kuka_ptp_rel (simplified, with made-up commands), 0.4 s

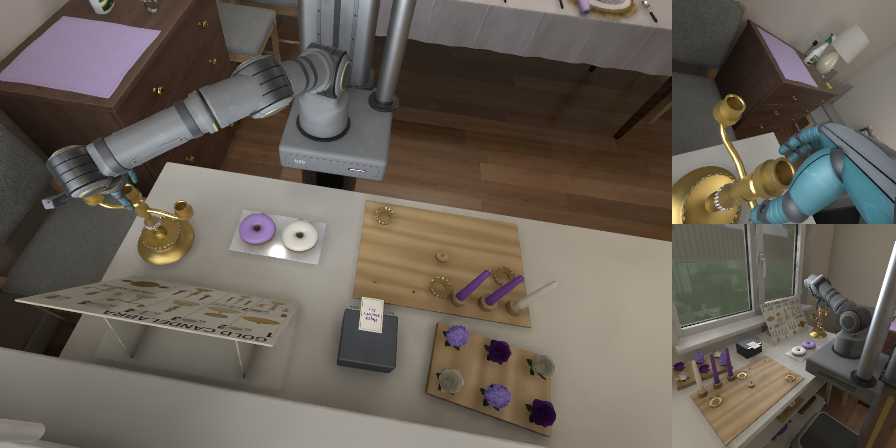R joints 12 61 -50 54 7 91 106, 414 -357 995, 0 0 -100, -90 -44 0, 60, tips 12 3 105, 19 77 106, 3 75 106. Torso joints 576. Base. Camera 776 108 1597, -52 -3 -86, -15 99 5

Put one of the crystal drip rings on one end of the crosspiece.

PTP_REL {A1 -2.04, A2 -3.72, A3 -0.96, A4 0.65, A5 -1.93, A6 1.80, A7 -2.47}
GRIP(65.6)
SET_thumb({thumb_x -0.9, thumb_y 2.2, thumb_z 0.7})
SET_index({index_x -0.2, index_y -3.8, index_z 0.8})
SET_middle({middle_x -0.1, middle_y -1.1, middle_z 0.3})
